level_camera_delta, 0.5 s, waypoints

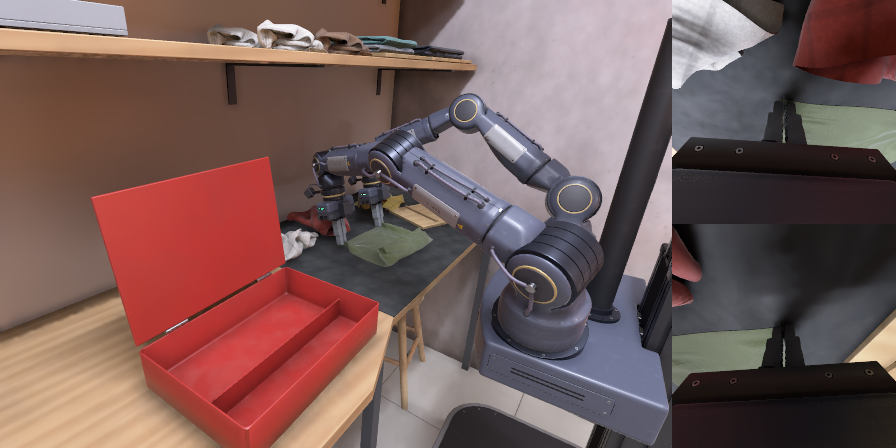R 151 456 1139, 20 97 -17, 65 0 76, 3. L 27 453 992, 19 97 -16, 65 0 76, 3. Base. Camera 471, 1 38 93, 100 -2 0

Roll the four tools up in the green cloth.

R506471496500500499503 L506471495500500500503 B500499500
